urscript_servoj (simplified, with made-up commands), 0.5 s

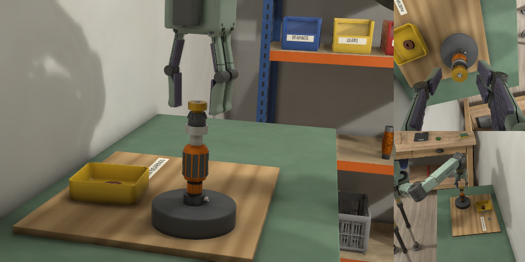R joints 64 117 -74 103 -60 98 150, 669 -47 1017, 0 1 -100, -96 28 0, 60. Torso joints 607. Camera 502 691 1160, 21 -95 -24, -97 -23 3
servoj([1.1254, 2.0354, -1.2949, 1.7906, -1.0475, 1.7083, 2.6236])
rq_move(128)
set_torso([0.607])

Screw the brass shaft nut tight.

servoj([1.1955, 2.0341, -1.1779, 1.7870, -1.0219, 1.7045, 2.6081])
set_torso([0.605])
